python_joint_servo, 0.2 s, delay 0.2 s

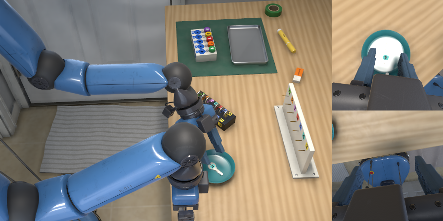R joints -12 23 91 0 -113 12, 550 -117 133, 0 0 -100, 0 -100 0, 94. L joints -6 18 76 25 -69 -47, 629 66 59, 37 -44 -82, -76 -65 0, 42. Torso joints 742. Camera 535 -515 905, -2 66 -75, 100 -2 -4
right.servo_j([-0.206, 0.395, 1.582, 0.000, -1.977, 0.206])
right.gripper.move(0.094)
left.servo_j([-0.112, 0.317, 1.334, 0.433, -1.209, -0.813])
left.gripper.move(0.042)
torso.move(0.742)

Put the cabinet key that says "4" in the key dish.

right.servo_j([-0.206, 0.396, 1.580, 0.000, -1.977, 0.205])
left.servo_j([-0.094, 0.314, 1.589, 0.415, -1.448, -0.723])
